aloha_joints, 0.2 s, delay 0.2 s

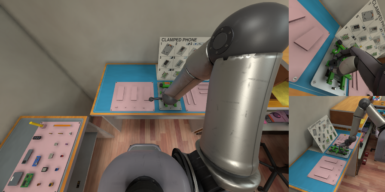R joints 141 0 10 133 32 32 -16, 431 -121 57, 0 0 -100, 98 -21 -1, 18, tips 13 24 104, 20 55 105, 5 54 105, -9 36 47. Torso joints 831. Base. Head 0 59. Camera 118 0 603, 52 0 -86, 0 -100 0
[2.457, 0.002, 0.173, 2.322, 0.567, 0.561, -0.281, 0.22, 0.013, 0.024, 0.104, 0.020, 0.055, 0.105, 0.005, 0.054, 0.105, -0.009, 0.036, 0.047, 0.831, 0.000, 0.000, 0.000, 0.002, 1.029]

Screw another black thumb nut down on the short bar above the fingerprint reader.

[2.450, 0.327, 0.108, 2.295, -0.056, 0.406, -0.541, 0.32, 0.011, 0.019, 0.105, 0.020, 0.059, 0.105, 0.005, 0.059, 0.105, -0.009, 0.036, 0.047, 0.830, 0.000, 0.000, 0.000, 0.001, 1.029]
